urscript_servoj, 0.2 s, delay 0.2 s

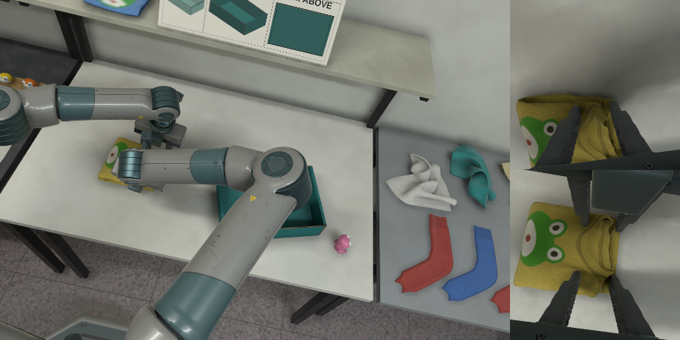R joints 102 28 -117 121 -117 61 -75, 584 -68 788, 36 14 -92, -2 -99 -16, 46. L joints 89 -4 -98 62 -94 90 64, 684 -69 788, 5 17 -98, -2 -99 -17, 46. Torso joints 584. Base. Camera 96 -346 1745, 54 -2 -84, 19 -97 14
servoj([1.7730, 0.4833, -2.0364, 2.1045, -2.0360, 1.0568, -1.3092]) # right
rq_move(164) # right
servoj([1.5536, -0.0661, -1.7099, 1.0746, -1.6430, 1.5668, 1.1189]) # left
rq_move(163) # left
set_torso([0.584])
set_base([0.000, 0.000, 0.0000])

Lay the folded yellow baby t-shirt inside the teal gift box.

servoj([1.7461, 0.5299, -2.0264, 2.1019, -2.0526, 0.9928, -1.3354]) # right
servoj([1.5492, -0.1093, -1.7380, 1.0247, -1.6530, 1.5967, 1.1099]) # left
set_base([0.000, 0.000, -0.0002])
